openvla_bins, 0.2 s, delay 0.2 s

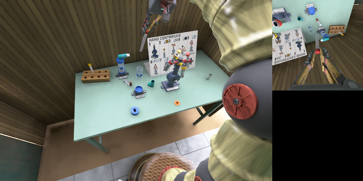R 57 -315 588, -30 18 94, -95 0 -30, 19. Base. Camera 716, 0 -58 -81

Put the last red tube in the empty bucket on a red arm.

165 133 125 125 131 136 26 128 128 128
